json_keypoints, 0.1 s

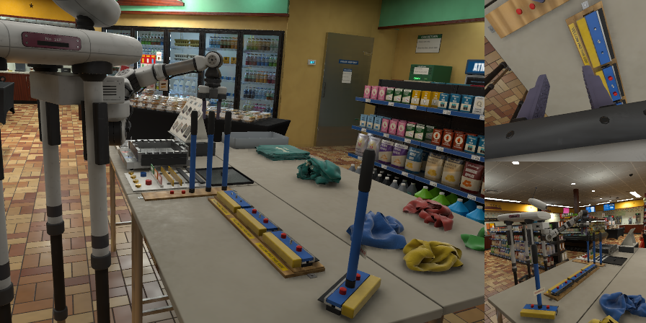R 685 -20 379, -1 0 -100, 81 -59 -1, 46. Base. Camera -419 -1160 583, 73 64 -24, 66 -74 6
{"arm": {"points": [686.4, -19.7, 499.0, 658.8, -0.5, 379.3, 711.6, -39.3, 378.8]}, "base": [0.0, 0.0, 0.000]}

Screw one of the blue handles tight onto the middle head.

{"arm": {"points": [698.4, 34.1, 520.0, 669.2, 50.8, 400.3, 725.2, 16.8, 399.8]}, "base": [-0.2, -0.1, 0.000]}
